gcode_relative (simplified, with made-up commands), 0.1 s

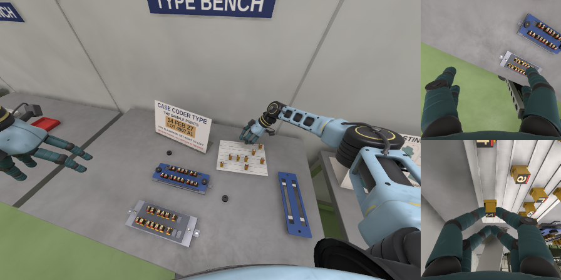R 600 -274 73, 15 46 -88, -95 31 0, 10, tips 19 -14 130, 19 13 131, -19 5 130, -19 -5 130. L 383 340 317, 0 0 -100, 0 -100 0, 112, tips 19 66 131, 19 -66 131, -19 -66 131, -19 66 131. Base. Camera 133 -13 621, 66 -11 -74, -17 -99 0

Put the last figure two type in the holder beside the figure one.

T1 G91 G1 X-13.7 Y16.6 Z3.1 A-0.1 B-0.1 C-0.4 S0.0
